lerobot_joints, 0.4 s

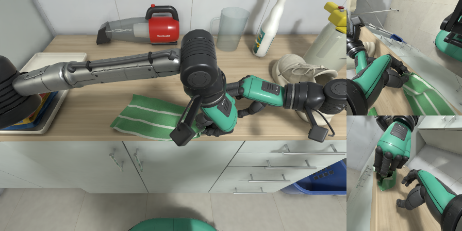R joints 25 78 -35 120 136 -31 -72, 430 -148 936, 22 49 -84, 33 77 54, 49, tips 15 15 124, 23 79 125, 6 79 125, -10 40 66, -21 39 59. L joints 83 19 -80 115 71 -80 -18, 361 -76 940, 35 25 -90, 23 91 34, 0, tips 15 -40 123, 23 -54 125, 5 -52 124, -10 -43 56, -22 -41 51. Torso joints 248. Base. Head 0 46. Camera 131 0 1292, 60 0 -80, 0 -100 0
{"right_j1.pos": 25.0, "right_j2.pos": 78.0, "right_j3.pos": -35.3, "right_j4.pos": 120.2, "right_j5.pos": 135.6, "right_j6.pos": -30.8, "right_j7.pos": -71.7, "right_grip.pos": 51, "right_thumb_x.pos": 14.8, "right_thumb_y.pos": 14.6, "right_thumb_z.pos": 124.3, "right_index_x.pos": 23.4, "right_index_y.pos": 78.7, "right_index_z.pos": 125.2, "right_middle_x.pos": 6.3, "right_middle_y.pos": 79.1, "right_middle_z.pos": 125.5, "right_ring_x.pos": -9.8, "right_ring_y.pos": 40.2, "right_ring_z.pos": 65.9, "right_little_x.pos": -21.4, "right_little_y.pos": 39.0, "right_little_z.pos": 59.5, "left_j1.pos": 82.6, "left_j2.pos": 19.4, "left_j3.pos": -79.7, "left_j4.pos": 115.1, "left_j5.pos": 70.6, "left_j6.pos": -80.5, "left_j7.pos": -18.3, "left_grip.pos": 0, "left_thumb_x.pos": 15.3, "left_thumb_y.pos": -40.2, "left_thumb_z.pos": 123.5, "left_index_x.pos": 23.0, "left_index_y.pos": -54.0, "left_index_z.pos": 125.2, "left_middle_x.pos": 4.7, "left_middle_y.pos": -52.3, "left_middle_z.pos": 124.0, "left_ring_x.pos": -10.1, "left_ring_y.pos": -43.3, "left_ring_z.pos": 55.8, "left_little_x.pos": -21.8, "left_little_y.pos": -41.4, "left_little_z.pos": 50.8, "t1.pos": 248.1, "forward.pos": 0.0, "left.pos": 0.0, "turn_left.pos": 0.0, "pan.pos": 0.1, "tilt.pos": 45.9}

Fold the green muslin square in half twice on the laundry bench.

{"right_j1.pos": 25.0, "right_j2.pos": 78.0, "right_j3.pos": -35.3, "right_j4.pos": 120.2, "right_j5.pos": 135.6, "right_j6.pos": -30.8, "right_j7.pos": -71.8, "right_grip.pos": 51, "right_thumb_x.pos": 14.9, "right_thumb_y.pos": 14.4, "right_thumb_z.pos": 124.3, "right_index_x.pos": 23.4, "right_index_y.pos": 78.1, "right_index_z.pos": 125.2, "right_middle_x.pos": 6.3, "right_middle_y.pos": 79.6, "right_middle_z.pos": 125.4, "right_ring_x.pos": -9.8, "right_ring_y.pos": 40.2, "right_ring_z.pos": 66.0, "right_little_x.pos": -21.1, "right_little_y.pos": 39.1, "right_little_z.pos": 59.6, "left_j1.pos": 82.0, "left_j2.pos": 20.5, "left_j3.pos": -79.3, "left_j4.pos": 116.7, "left_j5.pos": 71.3, "left_j6.pos": -80.0, "left_j7.pos": -18.9, "left_grip.pos": 0, "left_thumb_x.pos": 18.4, "left_thumb_y.pos": -62.2, "left_thumb_z.pos": 113.7, "left_index_x.pos": 20.7, "left_index_y.pos": -42.0, "left_index_z.pos": 120.2, "left_middle_x.pos": 4.9, "left_middle_y.pos": -42.9, "left_middle_z.pos": 119.1, "left_ring_x.pos": -10.2, "left_ring_y.pos": -43.6, "left_ring_z.pos": 55.6, "left_little_x.pos": -21.4, "left_little_y.pos": -41.4, "left_little_z.pos": 50.8, "t1.pos": 248.1, "forward.pos": 0.0, "left.pos": 0.0, "turn_left.pos": 0.0, "pan.pos": 0.1, "tilt.pos": 45.9}
